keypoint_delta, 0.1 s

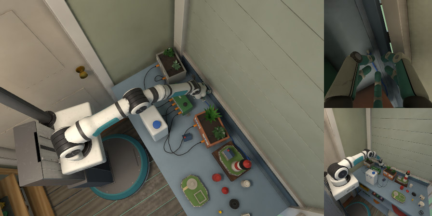R 224 1386 576, 38 89 24, 74 -13 -66, 36, tips 0 -26 147, 25 -8 146, 15 21 147, -15 21 146, -25 -8 146. Base. Camera 1474, -4 95 32, 100 4 0

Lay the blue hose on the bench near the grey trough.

R499500500498501503504499497t500500500i500500500m500500500r500500500l500500500 B500500500
